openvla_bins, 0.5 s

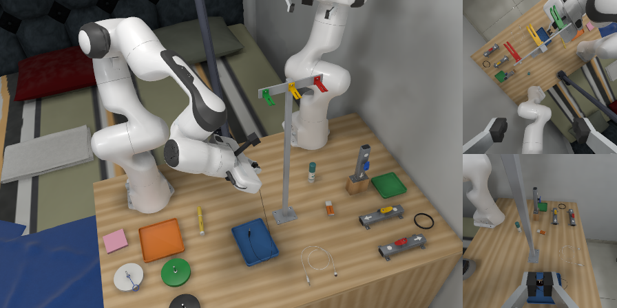R 69 39 1204, 79 15 60, 38 65 -66, 8. L 195 -358 1021, -6 74 67, -95 -25 19, 80. Camera 1266, -7 -69 -72

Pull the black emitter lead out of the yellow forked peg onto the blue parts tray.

73 150 191 127 119 119 0 128 128 128 128 128 128 255
